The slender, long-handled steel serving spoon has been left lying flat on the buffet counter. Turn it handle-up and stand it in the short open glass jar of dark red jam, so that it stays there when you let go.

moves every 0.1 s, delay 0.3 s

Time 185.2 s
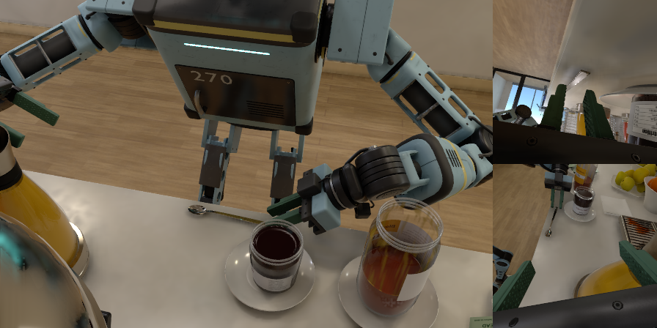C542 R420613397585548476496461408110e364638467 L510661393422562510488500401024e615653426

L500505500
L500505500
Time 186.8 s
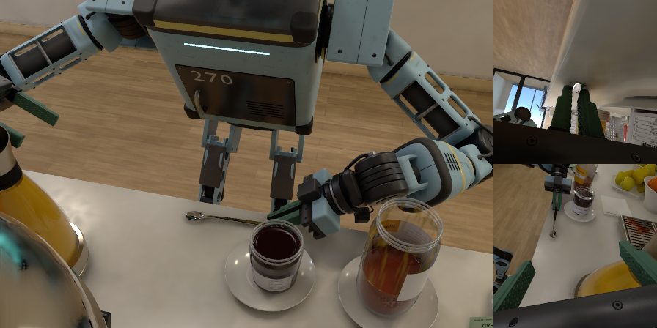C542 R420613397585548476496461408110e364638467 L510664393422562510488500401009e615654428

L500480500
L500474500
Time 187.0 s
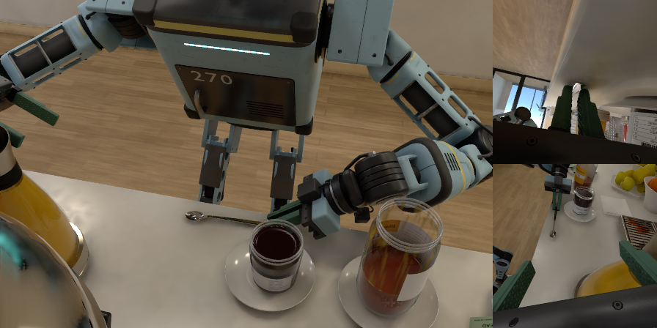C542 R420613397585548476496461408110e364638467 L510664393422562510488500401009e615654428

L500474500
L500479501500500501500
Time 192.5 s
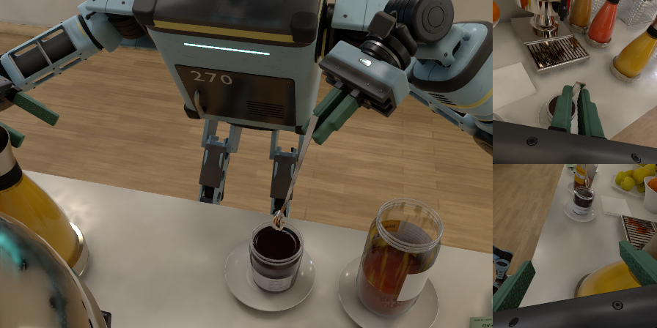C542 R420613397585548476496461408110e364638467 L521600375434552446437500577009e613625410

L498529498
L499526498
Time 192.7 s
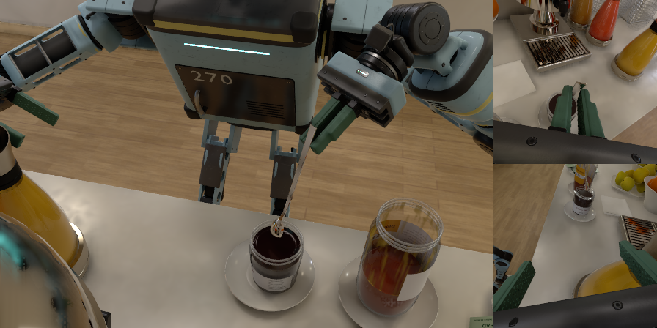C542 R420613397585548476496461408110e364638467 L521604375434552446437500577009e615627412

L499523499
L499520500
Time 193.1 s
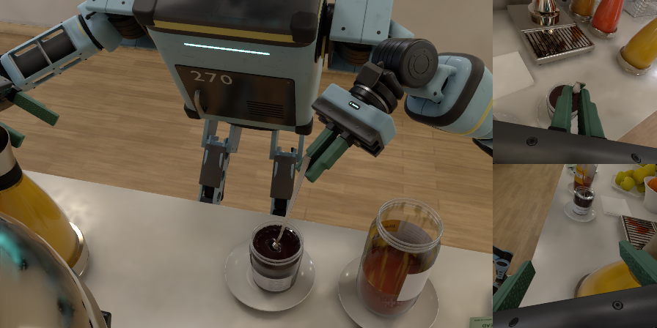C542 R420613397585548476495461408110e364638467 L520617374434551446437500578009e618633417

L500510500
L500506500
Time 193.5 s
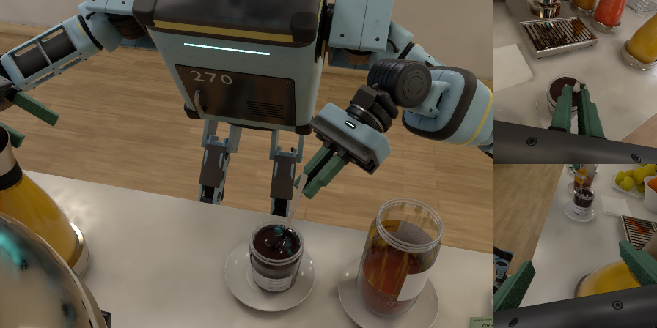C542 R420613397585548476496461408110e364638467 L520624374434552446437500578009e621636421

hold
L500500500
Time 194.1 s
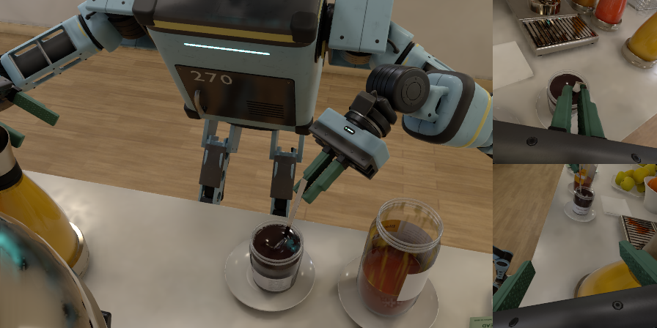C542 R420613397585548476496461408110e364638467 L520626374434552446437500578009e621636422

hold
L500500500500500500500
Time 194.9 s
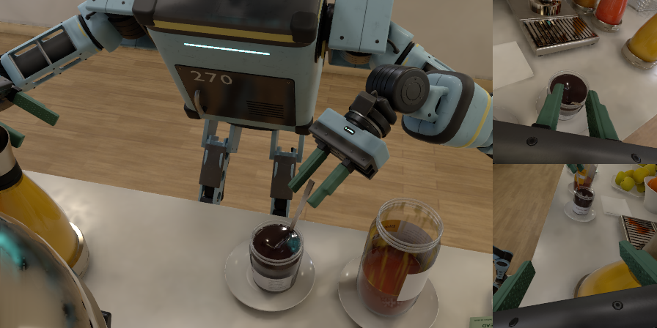C542 R420613397585548476496461408110e364638467 L520626374434551445436500577036e621636422

L503494503
L507488506500500500526
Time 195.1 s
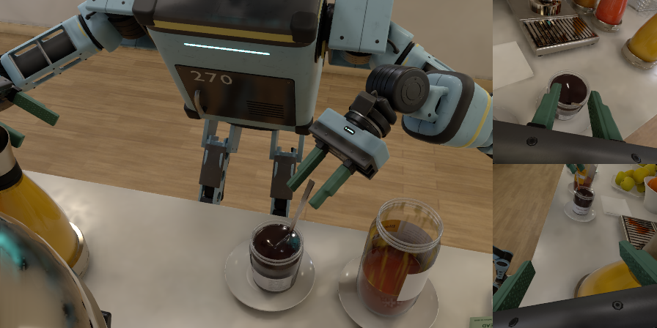C542 R420613397585548476496461408110e364638467 L520626374434551445436500577036e621636422

L512478510
L516468512500500500526
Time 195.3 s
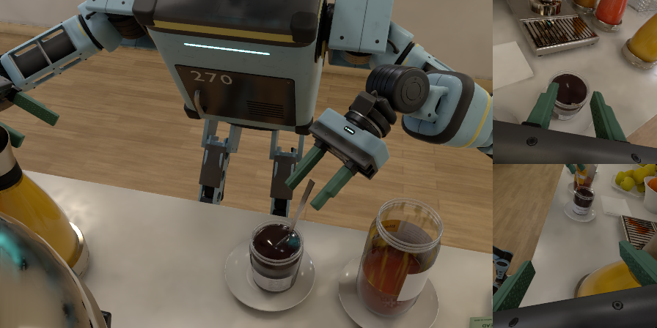C542 R420613397585548476496461408110e364638467 L520626374434551445436500577050e621636422

L518462514
L517460514500500500521
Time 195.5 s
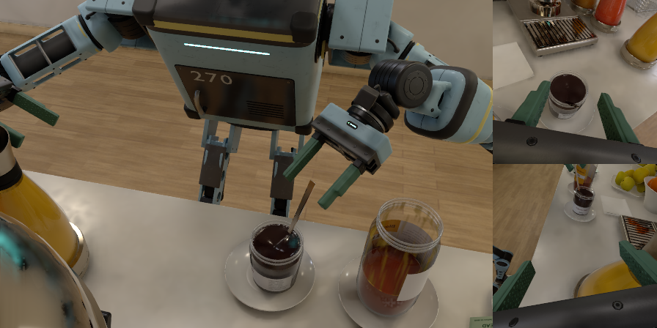C542 R420613397585548476496462408110e364638467 L521624375434551446436500577070e622634423

L514464511
L510471508
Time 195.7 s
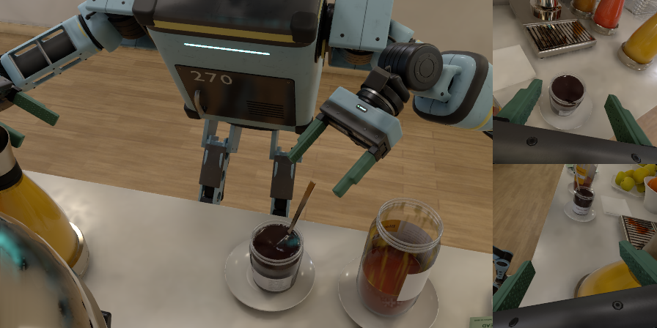C542 R420613397585548476496461408110e364638467 L525617378434551445436500577090e625630424

L506484504
hold
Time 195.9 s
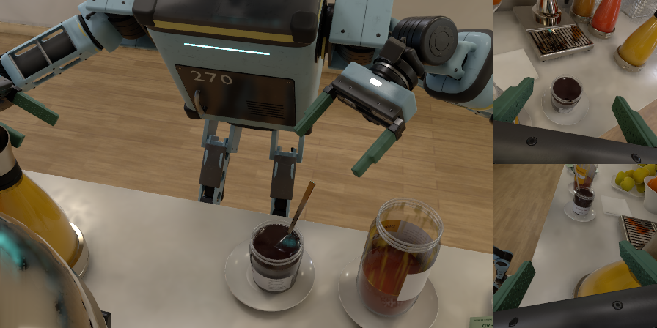C542 R420613397585548476495461408110e364638467 L529608381434551445436500577109e627625425

hold
hold
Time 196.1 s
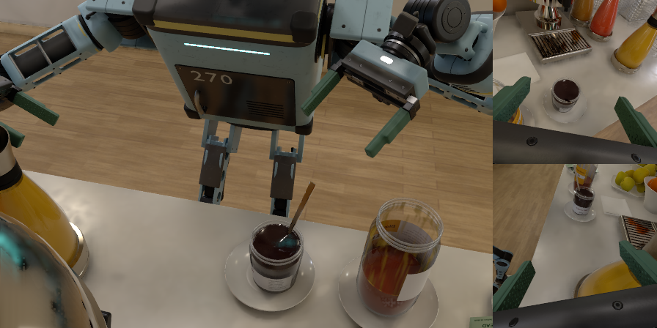C542 R420613397585548476495461408110e364638467 L531601383434551445436500577110e627622425

L499500500
hold
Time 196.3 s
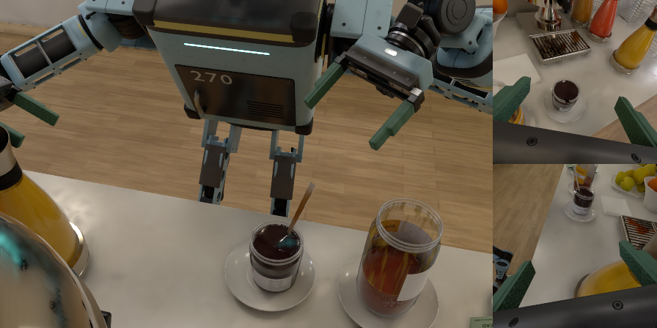C542 R420613397585548476496462408110e364638467 L532600383434551445436500577110e627621425

hold
hold
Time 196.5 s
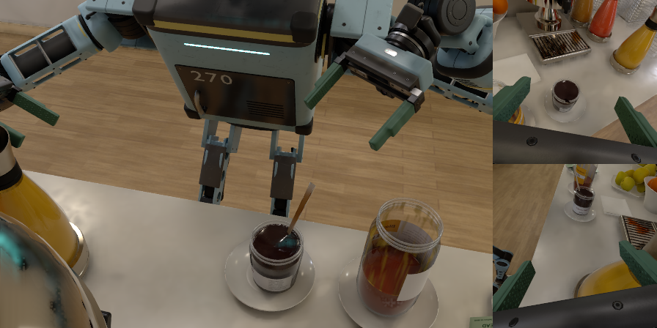C542 R420613397585548476496462408110e364638467 L532600383434551445436500577110e627621425

hold
hold
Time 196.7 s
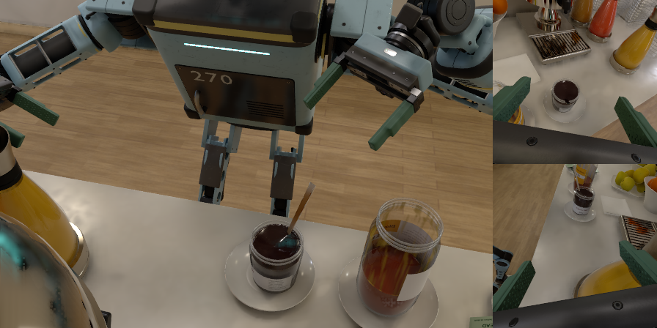C542 R420613397585548476496461408110e364638467 L532600383434551445436500577110e627621424

hold
hold
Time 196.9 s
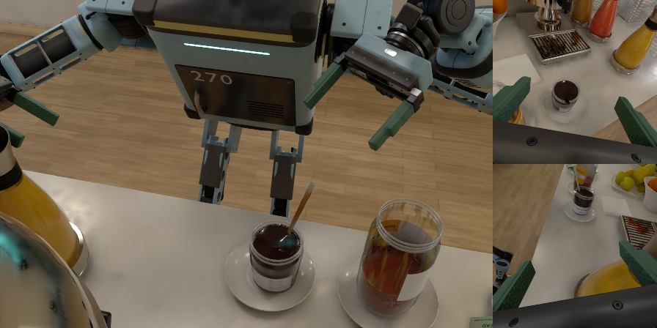C542 R420613397585548476496461408110e364638467 L532600383434551445436500577110e627621424

hold
hold
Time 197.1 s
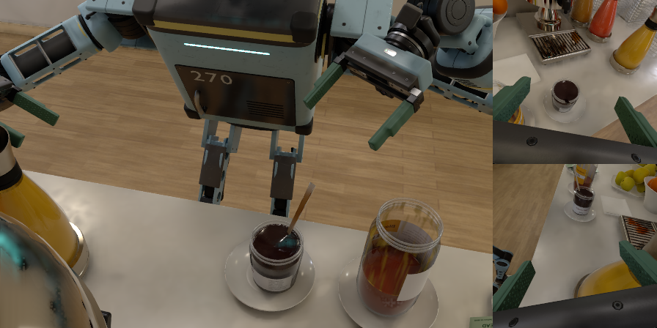C542 R420613397585548476496461408110e364638467 L532600383434551445436500577110e627621424

hold
hold
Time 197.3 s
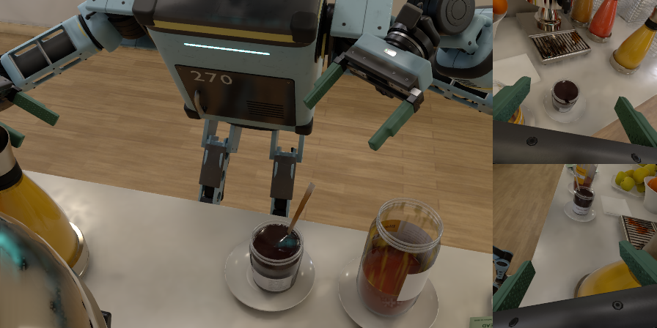C542 R420613397585548476496461408110e364638467 L532600383434551445436500577110e627621424

hold
hold
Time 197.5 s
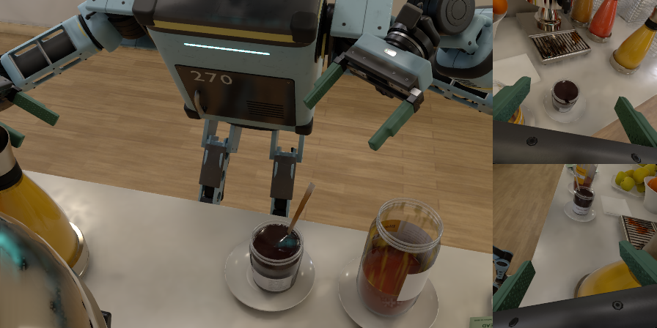C542 R420613397585548476496461408110e364638467 L532600383434551445436500577110e627621424

hold
hold
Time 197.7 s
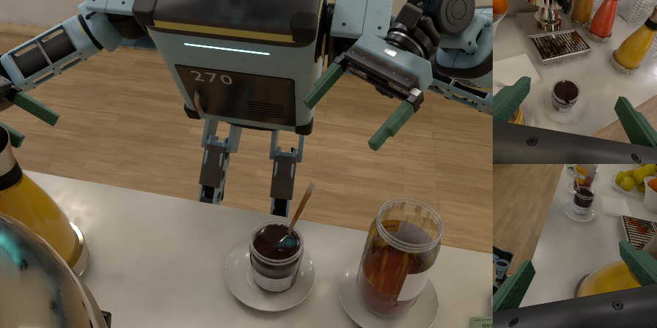C542 R420613397585548476496461408110e364638467 L532600383434551445436500577110e627621424

hold
hold
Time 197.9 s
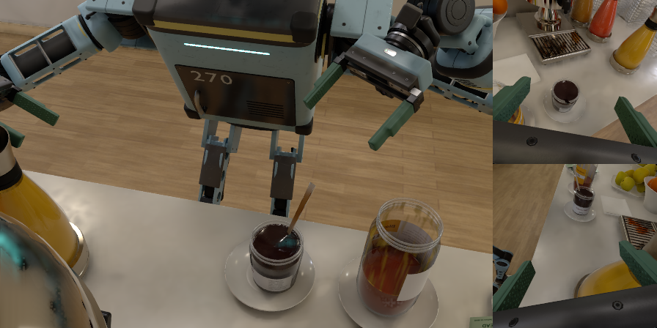C542 R420613397585548476496461408110e364638467 L532600383434551445436500577110e627621424

done
